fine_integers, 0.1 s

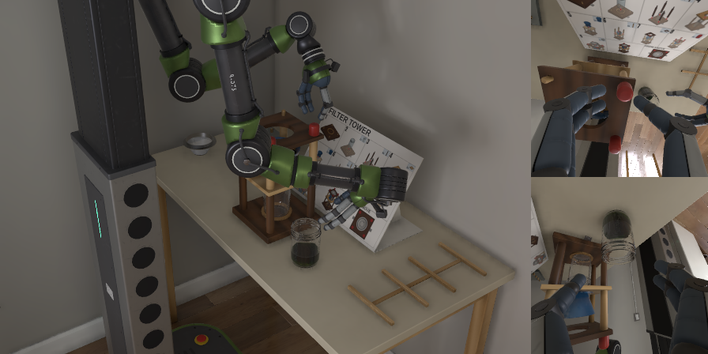R 356 -279 187, -39 58 -71, -83 -56 0, 95, tips 0 -57 145, 12 56 147, -12 56 147. L 453 -65 366, 1 3 -100, 4 -100 -3, 38, tips 0 28 145, 12 -27 147, -12 -26 146. Base. Camera -596 -1386 1170, 48 71 -52, 83 -56 0
35592,-27890,18661,-23142,12246,9476,9528,0,-5669,14540,1152,5573,14667,-1151,5565,14671,45279,-6492,36632,-31150,-640,-137,3780,0,2829,14481,1152,-2684,14661,-1151,-2637,14615,0,0,0

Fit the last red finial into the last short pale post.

35599,-27862,18665,-23148,12253,9474,9576,0,-5745,14519,1151,5612,14662,-1152,5603,14666,47962,-1184,37594,-30964,-3731,-195,3812,0,2839,14580,1151,-2747,14653,-1152,-2697,14609,-3,-5,0
